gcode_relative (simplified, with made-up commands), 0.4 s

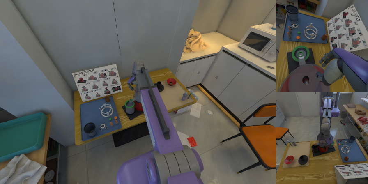R 662 -62 954, -28 -28 -92, 57 72 -39, 26, tips 14 28 122, 23 72 123, 7 67 122, -9 31 75, -17 31 65. Base. Head -20 49. Camera 30 144 1672, 62 -23 -75, -35 -94 0

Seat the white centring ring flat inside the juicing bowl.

G91 G1 X0.0 Y0.0 Z0.0 A0.0 B0.0 C0.0 S24.1
M100 (index) 0.1 -4.3 0.3
M100 (ring) 0.3 0.6 1.9
M100 (little) 0.5 0.7 3.8
